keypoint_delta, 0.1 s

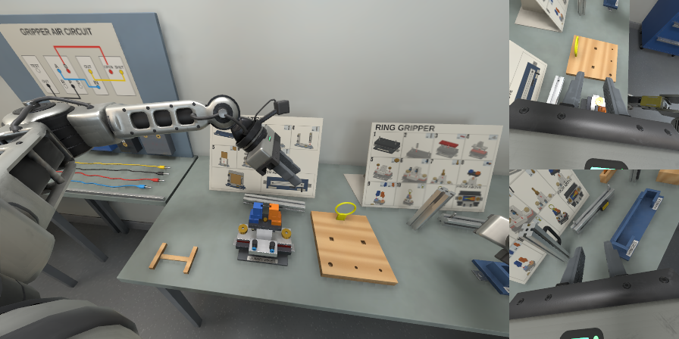R 534 335 190, 68 58 46, 56 0 -83, 32. L 94 253 307, 74 66 -11, -15 -1 -99, 32. Base. Head 22 38. Camera 494, 0 61 79, 100 0 0

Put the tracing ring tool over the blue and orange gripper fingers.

R500500500 L553528513508487495510487495 B500500500
